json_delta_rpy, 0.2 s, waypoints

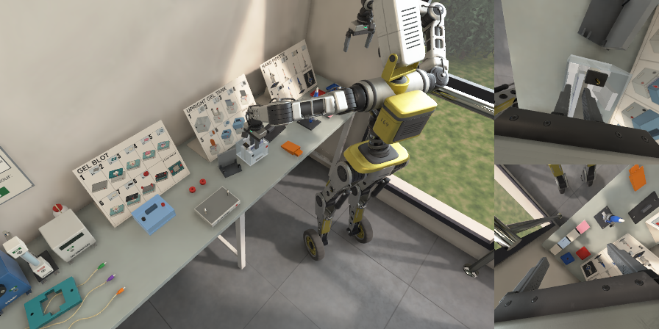R 398 -68 436, 0 0 -100, 0 100 0, 110. L 245 514 102, 0 0 -100, 93 38 0, 22. Base. Camera -739 905 1163, 62 -22 -75, -34 -94 0

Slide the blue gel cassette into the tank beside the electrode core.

{"right": {"position": {"x": 0.0, "y": 0.0, "z": 0.2}}, "left": {"position": {"x": -0.1, "y": -0.2, "z": -0.1}, "rotation": {"roll": 0.0, "pitch": 0.1, "yaw": 0.0}}, "base": {"forward": -0.1, "left": 0.0, "turn_left": 0.0}}
